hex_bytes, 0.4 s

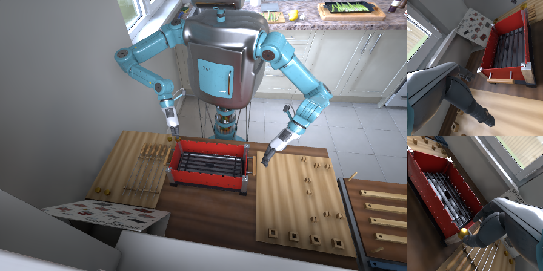R -184 718 634, 0 100 0, 17 0 -99, 26, tips 15 18 125, 16 75 125, 6 44 74. L 238 704 472, 0 100 0, 81 0 59, 96, tips 15 13 123, 21 -104 125, 4 -106 125. Base. Camera 921, -6 76 64, 100 8 0

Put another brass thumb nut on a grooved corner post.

800800800800800800BB68008008008008008008008008008008008008008008000008008008008008008008008008007F6742953
